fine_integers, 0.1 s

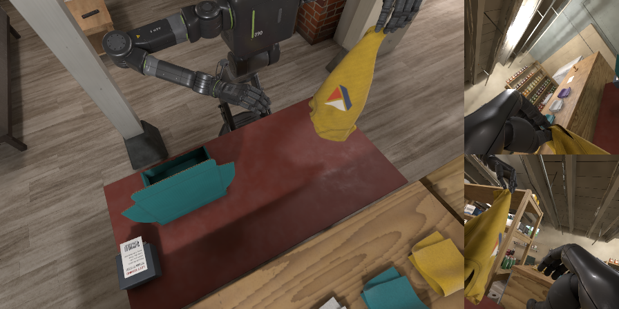R 381 -196 311, 58 59 -55, 59 16 79, 47, tips 16 16 124, 21 78 125, 4 78 126, -13 78 122, -28 80 109. L 475 73 556, 36 -37 -85, -56 65 -52, 0, tips 16 -38 125, 22 -53 126, 2 -49 126, -13 -47 121, -27 -49 110. Base. Camera 826 -492 932, -45 17 -88, 44 90 -5
38054,-19615,31120,13536,22143,13519,4700,1550,1612,12409,2121,7801,12538,371,7824,12559,-1253,7814,12173,-2760,8036,10899,47545,7310,55570,-9984,26484,-7324,0,1644,-3785,12536,2162,-5282,12641,161,-4935,12583,-1257,-4711,12112,-2708,-4906,10953,0,0,0

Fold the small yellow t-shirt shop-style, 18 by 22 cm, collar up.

38049,-19621,31127,13540,22140,13522,4692,1540,1623,12409,2057,7819,12466,368,7827,12558,-1298,7794,12139,-2702,8025,10926,46266,6855,54976,-8416,27643,-7051,0,1970,-7673,10541,1865,-2937,11528,488,-3821,11960,-1255,-4795,12111,-2712,-4984,10949,-2,1,3
